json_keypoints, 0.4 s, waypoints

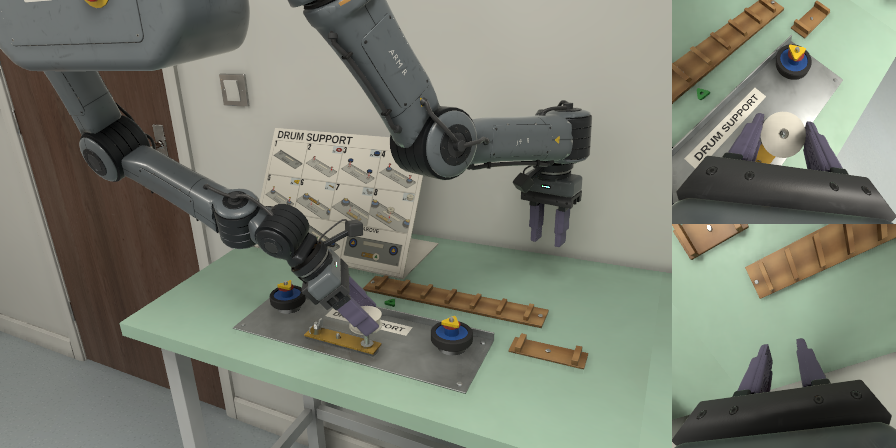R 480 -481 119, 0 -1 -100, 27 96 -1, 36. L 174 -235 72, 27 -54 -80, -89 -45 0, 55. Base. Camera -599 -604 608, 81 43 -39, 44 -89 -8
{"right": {"points": [480.3, -479.9, 238.5, 472.6, -507.5, 118.7, 487.4, -453.7, 118.4]}, "left": {"points": [141.7, -170.4, 167.6, 140.8, -251.8, 71.9, 207.8, -218.4, 72.1]}, "base": [0.0, 0.0, 0.000]}

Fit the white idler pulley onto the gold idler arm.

{"right": {"points": [480.1, -479.6, 238.7, 472.4, -507.1, 118.8, 487.2, -453.4, 118.5]}, "left": {"points": [142.3, -170.2, 140.7, 144.0, -250.3, 44.9, 205.8, -219.4, 45.0]}}
